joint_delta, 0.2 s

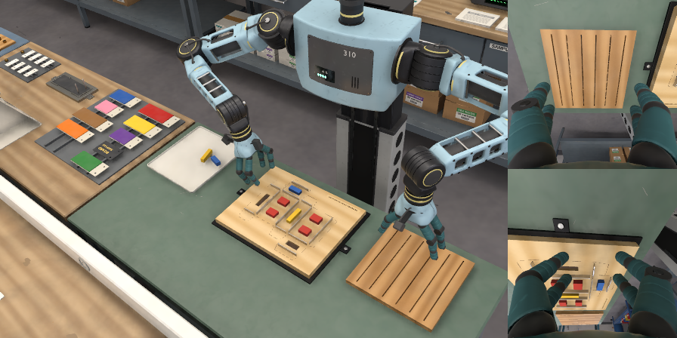R joints 52 63 -71 130 -103 74 62, 343 -140 66, -3 30 -95, -100 -1 3, 63, tips 18 -40 131, 19 39 131, -19 39 131, -19 -40 131. L joints 107 80 -109 114 -88 86 -61, 414 356 152, 0 -1 -100, -8 -100 1, 112, tips 18 66 131, 19 -66 131, -19 -66 131, -19 66 131. Torso joints 770. Base. Camera 1202 594 1124, -55 -48 -68, -58 81 -10

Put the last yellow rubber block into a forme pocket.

R473635522506575449353501t500499500i500500500m500500500r500499500 L500499500500499500500500i500500500m500501500r500499500
